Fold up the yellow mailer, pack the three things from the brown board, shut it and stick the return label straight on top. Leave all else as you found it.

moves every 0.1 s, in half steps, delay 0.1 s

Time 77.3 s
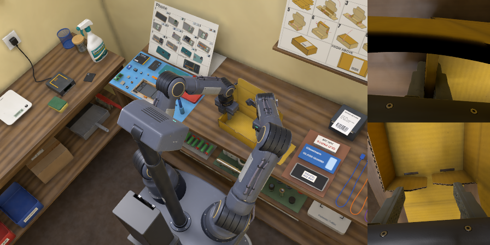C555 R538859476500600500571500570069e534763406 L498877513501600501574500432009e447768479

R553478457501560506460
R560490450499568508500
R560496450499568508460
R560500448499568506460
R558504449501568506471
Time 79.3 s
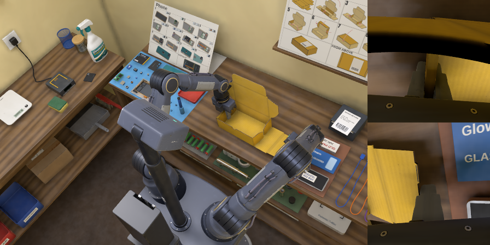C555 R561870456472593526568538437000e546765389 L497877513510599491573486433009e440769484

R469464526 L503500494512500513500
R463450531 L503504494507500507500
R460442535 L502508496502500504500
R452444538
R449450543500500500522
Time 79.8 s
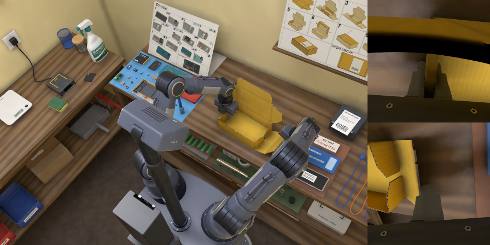C555 R553859463469591528567542439000e541761389 L497877513501600501574500432009e447768479

R451466542
R456482540502500500540
R465500530502500500538
R471512526500500500534
R473522523
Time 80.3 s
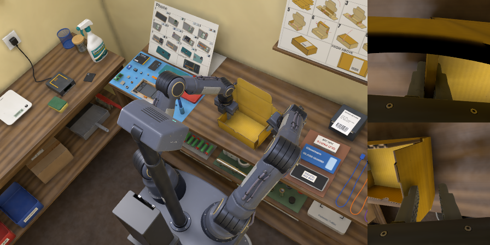C555 R542854473470591529567542439042e538760393 L497877513501600501574500432009e447768479

R475528523
R472534521
R470540522
R472542521495500495500
R478540517491498491500
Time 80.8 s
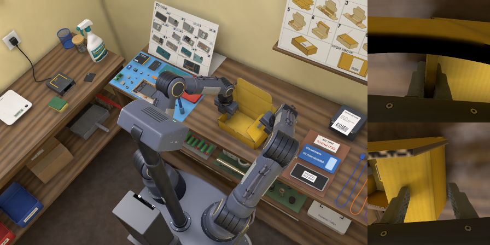C555 R536860478469591529567542438054e538762399 L497877513501600501574500432009e447768479

R485532512484498482500
R493526505477500475493
R496518500474500471500
R502514498474500471481
R505514495477500473500
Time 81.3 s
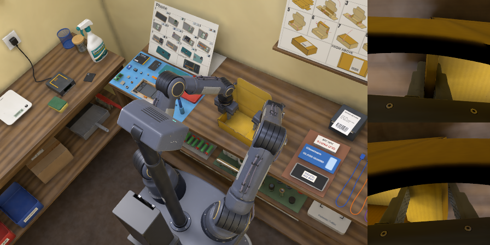C555 R533868481486598512573518434055e527764413 L497877513501600500574500432009e447768479

R509514493479500474477
R507514493488500485500
R503516494495500495497
R503514494
R503512494500500500472
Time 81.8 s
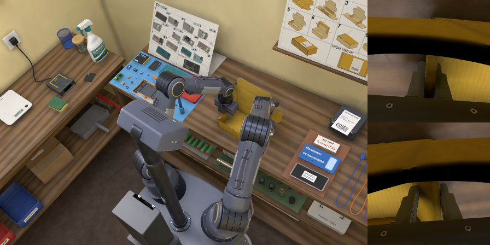C555 R534871480501600500574499432028e521765419 L497877513501600500574500432009e447768479

R505504493
R505502493
R507500491
R509500489
R509502491
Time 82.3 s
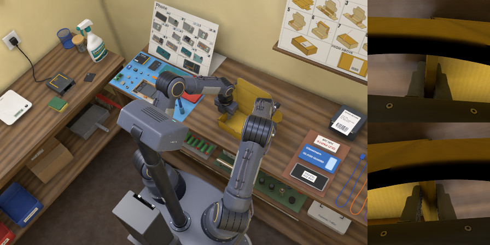C555 R535871479499600501574501433016e522764417 L497877513501600500574500432009e447768480

hold
R502504496
hold
R502506496500500500497
R502512496
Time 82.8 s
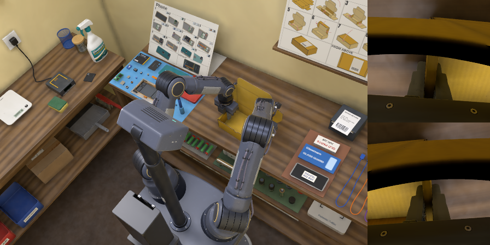C555 R536871478500600501574500433009e522764418 L497877513501600500574500432009e447768480

R502520496
R502528496
R502536496498500500507
R502538496
R502532496
hold
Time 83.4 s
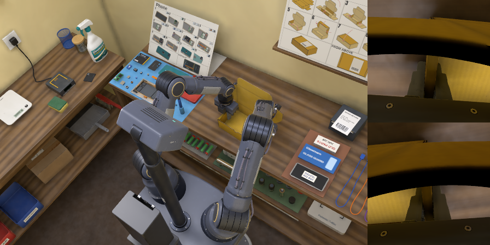C555 R536875478500600500574500433010e522766420 L497877513501600500574500432009e447769480

hold
hold
hold
R500508496500500500516 L500506496500500502517
hold
